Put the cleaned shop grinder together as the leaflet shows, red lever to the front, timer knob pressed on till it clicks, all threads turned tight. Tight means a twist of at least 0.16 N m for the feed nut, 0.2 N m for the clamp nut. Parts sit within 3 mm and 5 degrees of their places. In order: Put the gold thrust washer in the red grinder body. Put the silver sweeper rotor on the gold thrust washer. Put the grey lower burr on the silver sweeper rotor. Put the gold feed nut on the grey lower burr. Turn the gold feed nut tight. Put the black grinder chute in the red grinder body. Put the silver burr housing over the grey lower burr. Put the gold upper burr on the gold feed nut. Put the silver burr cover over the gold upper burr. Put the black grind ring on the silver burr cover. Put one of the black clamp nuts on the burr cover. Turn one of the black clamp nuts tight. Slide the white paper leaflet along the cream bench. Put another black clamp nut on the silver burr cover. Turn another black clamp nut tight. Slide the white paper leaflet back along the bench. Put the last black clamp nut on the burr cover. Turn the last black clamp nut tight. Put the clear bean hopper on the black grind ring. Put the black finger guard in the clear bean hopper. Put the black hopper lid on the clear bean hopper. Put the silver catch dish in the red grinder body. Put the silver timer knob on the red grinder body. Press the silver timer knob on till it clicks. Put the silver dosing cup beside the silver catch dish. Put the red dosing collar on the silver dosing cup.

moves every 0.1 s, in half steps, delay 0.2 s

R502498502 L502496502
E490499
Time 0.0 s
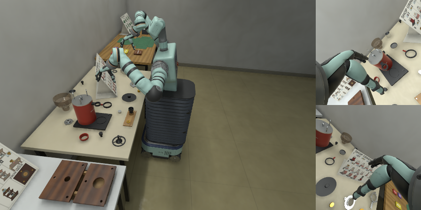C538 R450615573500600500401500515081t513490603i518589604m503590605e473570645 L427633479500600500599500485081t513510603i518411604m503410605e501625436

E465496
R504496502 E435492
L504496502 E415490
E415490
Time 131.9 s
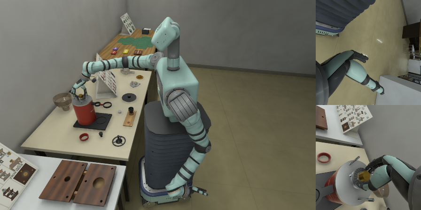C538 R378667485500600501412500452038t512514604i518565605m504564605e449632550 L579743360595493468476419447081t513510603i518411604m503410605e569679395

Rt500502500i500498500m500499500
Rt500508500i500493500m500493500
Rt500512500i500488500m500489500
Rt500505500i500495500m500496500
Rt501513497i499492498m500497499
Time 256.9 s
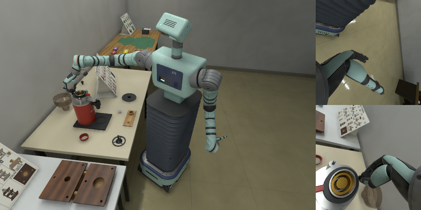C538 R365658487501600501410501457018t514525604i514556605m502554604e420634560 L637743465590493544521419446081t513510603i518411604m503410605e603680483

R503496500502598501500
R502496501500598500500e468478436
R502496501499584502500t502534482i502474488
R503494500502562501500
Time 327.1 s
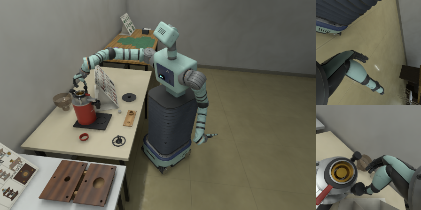C538 R374658500500600500402500518044t499507603i517564605m503564605e416624567 L632761486598493520506418443081t513510603i518411604m503410605e601697512

R522498516t527505500
R532496507t522505499
R541496495t516503499
R540494478t512500499
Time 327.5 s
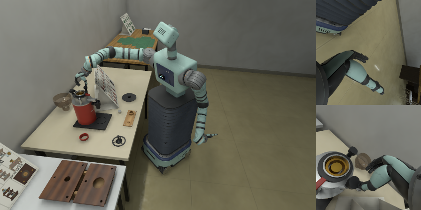C538 R378658505500600500402500519037t519514604i517564605m503564605e416623573 L632761486598493520506418442081t513510603i518411604m503410605e601697512

R530494460t511497500
R517496459t510498500
Rt497500501
R503496499t488501501
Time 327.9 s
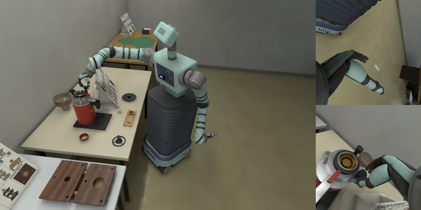C538 R384658498500600500402500520038t530513604i517564605m503564605e416622568 L632761486598493520506419442081t513510603i518411604m503410605e601697512

Rt487501500
Rt489501500
Rt493501500
hold
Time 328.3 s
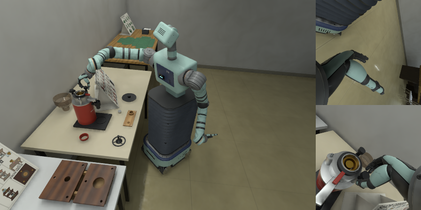C538 R384658498500600500402500520037t517514605i517564605m503564605e417621567 L632761486598493520506418442081t513510603i518411604m503410605e601696512

R503500499
R503498499
hold
hold
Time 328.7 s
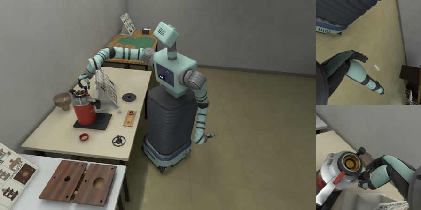C538 R384658498500600500402500520036t513515605i517564605m503564605e417622567 L632761486598493520506419442081t513510603i518411604m503410605e601696512

R502498501
hold
R503496499
R503494499500494500500
R503496499500466500500
R504496502500436500500
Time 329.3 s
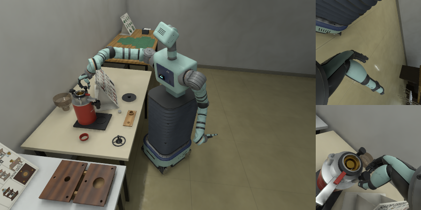C538 R384658497500600500402500518036t513515605i517564605m503564605e417622567 L632761486598493520506419442081t513510603i518411604m503410605e601696512

R502496505498424499500
R500496504497422501500
R501496503499420502500e502536546
R502498501500420500500
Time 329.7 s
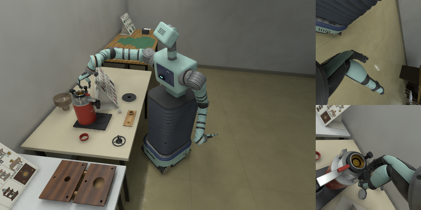C538 R384658497500600500406500465036t513515605i517564605m503564605e416628578 L632761486598493520506419442081t513510603i518411604m503410605e601696512

R502498501498420499500
R502496501498426499500
R501496503497456501500
R502496501497486501500
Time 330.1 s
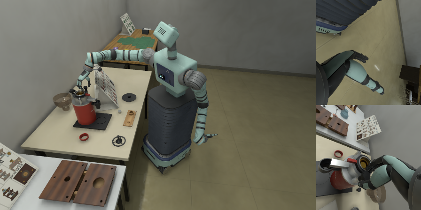C538 R384658497500600501442501418036t513515605i517564605m503564605e416634585 L632761486598493520506419442081t513510603i518411604m503410605e601696512

R502496501500498500500
hold
Rt499504500i500497500m500497500
Rt499509500i500492500m500491500
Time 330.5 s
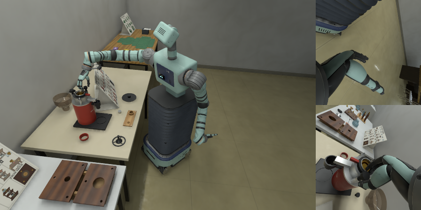C538 R384658497500600500448500415036t513515605i517564605m503564605e416635585 L632761486598493520506419442081t513510603i518411604m503410605e601696512

Rt500513500i500488500m500488500
Rt500504499i500496500m500498500
Rt501515495i500492497m500497498
Rt503529487i500483493m501493496
Rt505537481i499477490m501488495
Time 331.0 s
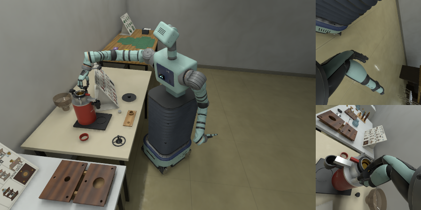C538 R384658498500600500448500415022t513522605i517557606m503556606e416635585 L632761486598493520506419442081t513510603i518411604m503410605e601696512

Rm501490496
R501496498500506500500t505536482i500476490m500489496
R500496500500542500500t505536481
R500496500500580500500
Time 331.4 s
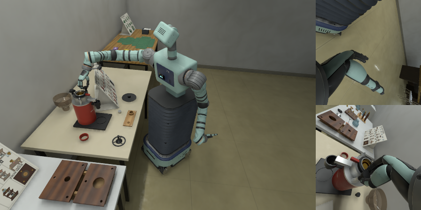C538 R384658497500600500447500415018t513524604i513556604m503555604e416635585 L632761486598493520506419442081t513510603i518411604m503410605e601696512

R500496500500596500500
R500496500500600500500
R500496500500600500500
R499498502500598500500
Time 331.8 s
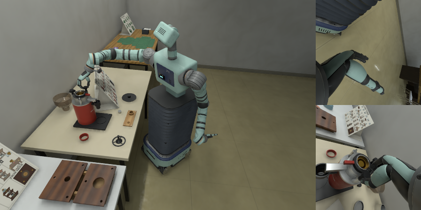C538 R384658497501600500409501459018t510525604i514556605m502555605e416628578 L632761486598493520506419442081t513510603i518411604m503410605e601696512

R500496504502598501500
R500496504502594501500t513536481m501487494
R502494505501558503500
R504494506500520500500t518536482
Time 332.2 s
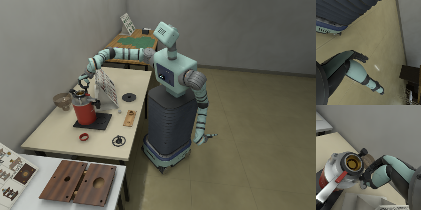C538 R384658496501600500405500532017t503525603i515554604m503556605e418619562 L632761486598493520506419442081t513510603i518411604m503410605e601696512

R505494509t521536482i501479491
hold
Rt516528489i499485494m500490496
R500496500500502500500t502509497i492495498m500498499
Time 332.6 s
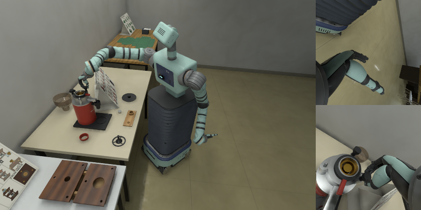C538 R384658497500600500412500547015t503526603i522551604m503555604e418618560 L632761486598493520506419442081t513510603i518411604m503410605e602696512

Rt494499499i491501500m500503501
Rt495498499i495501500m501503501
Rt498498500i498501500m501503501
Rt500498500i498502500m500503500
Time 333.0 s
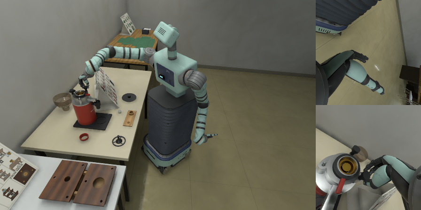C538 R384658497500600500412499548018t501524603i519554605m503556604e418617559 L632761486598493520506419442081t513510603i518411604m503410605e601696512

Rt502493500i499505500m500506500
Rt507491501i499510500m500508500
Rt509493501i500511499m500505500
Rt508496501i501505500m500502500
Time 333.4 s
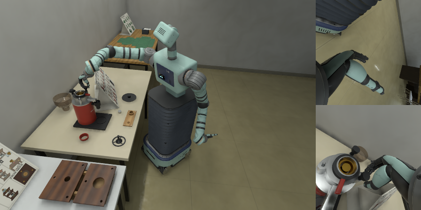C538 R384658497500600500412500548027t501520603i517558605m503560605e418617560 L632761486598493520506419442081t513510603i518411604m503410605e601696512

Rt506499501i501500500
Ri501497501
R502496501500494500500
R502496501500462500500
